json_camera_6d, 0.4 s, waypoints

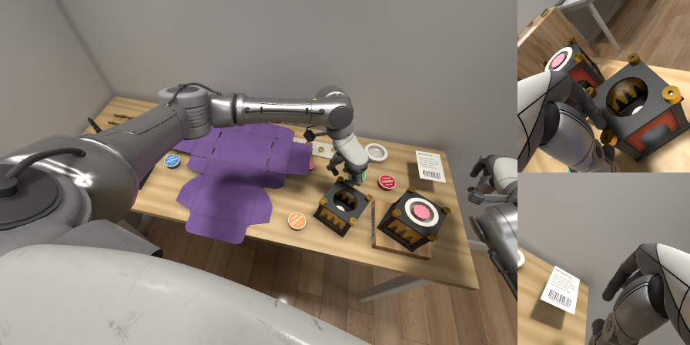R 537 26 605, 17 32 93, 38 -90 23, 14, tips 16 29 122, 18 72 124, 7 47 80, -11 43 71. L 243 17 710, -1 55 84, -73 -58 37, 11, tips 17 -31 122, 19 -70 124, 7 -47 73, -11 -46 65. Base. Head 24 56. Camera 1511, 0 -56 -83
{"right": {"position": [0.537, 0.026, 0.605], "rotation": [-0.909, -0.314, 0.276, 0.379, -0.896, 0.231], "gripper": 0.014, "thumb": [0.016, 0.029, 0.122], "index": [0.018, 0.072, 0.124], "middle": [0.007, 0.047, 0.080], "ring": [-0.011, 0.043, 0.071]}, "left": {"position": [0.243, 0.017, 0.710], "rotation": [-0.684, 0.605, -0.407, -0.729, -0.579, 0.365], "gripper": 0.011, "thumb": [0.017, -0.031, 0.122], "index": [0.019, -0.070, 0.124], "middle": [0.007, -0.047, 0.073], "ring": [-0.011, -0.046, 0.065]}, "base": [0.000, 0.000, 0.000], "head": [0.415, 0.977]}

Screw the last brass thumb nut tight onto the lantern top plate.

{"right": {"position": [0.537, 0.026, 0.605], "rotation": [-0.908, -0.313, 0.277, 0.379, -0.896, 0.231], "gripper": 0.014, "thumb": [0.016, 0.030, 0.123], "index": [0.018, 0.072, 0.124], "middle": [0.007, 0.047, 0.080], "ring": [-0.011, 0.043, 0.071]}, "left": {"position": [0.241, 0.018, 0.708], "rotation": [0.054, 0.830, -0.555, -0.999, 0.045, -0.030], "gripper": 0.012, "thumb": [0.017, -0.031, 0.122], "index": [0.018, -0.071, 0.124], "middle": [0.006, -0.047, 0.079], "ring": [-0.011, -0.044, 0.071]}, "base": [0.000, 0.000, 0.000], "head": [0.413, 0.977]}
